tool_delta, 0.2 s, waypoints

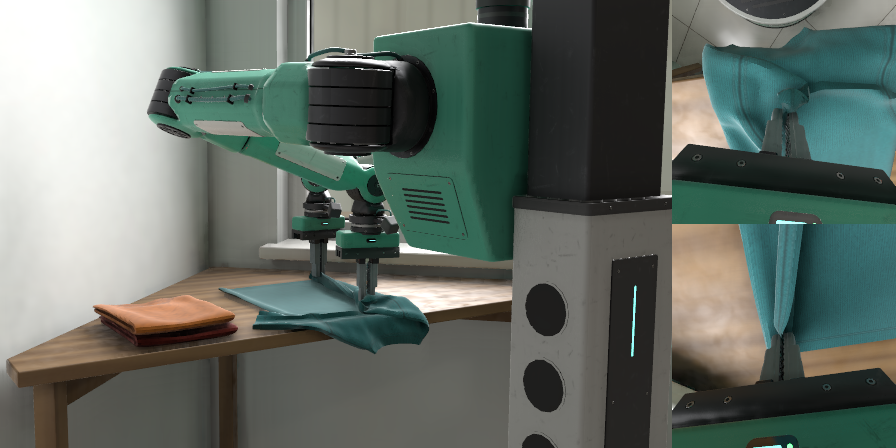R -37 316 1798, 0 100 0, -84 0 -55, 2. L 59 314 1519, -1 100 -1, -97 -1 -24, 5. Base. Camera 347, 0 12 99, 100 -1 0

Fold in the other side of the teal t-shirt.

R500504500500500500526 L501504500500500500520 B500500500
